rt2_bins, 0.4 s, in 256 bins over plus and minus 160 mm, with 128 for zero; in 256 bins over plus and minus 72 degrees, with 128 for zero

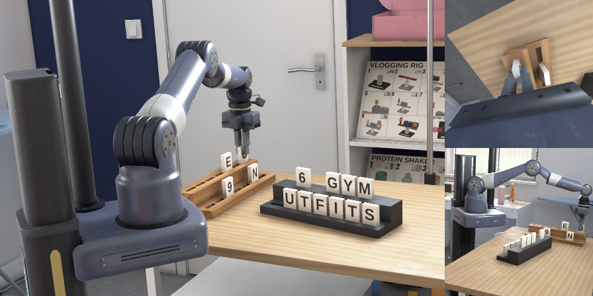R 485 509 902, 0 -1 -100, 61 -80 0, 13. Base. Camera -296 -1511 1472, 32 91 -25, 93 -35 -7

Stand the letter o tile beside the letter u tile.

0 128 129 133 128 128 128 254 128 128 128
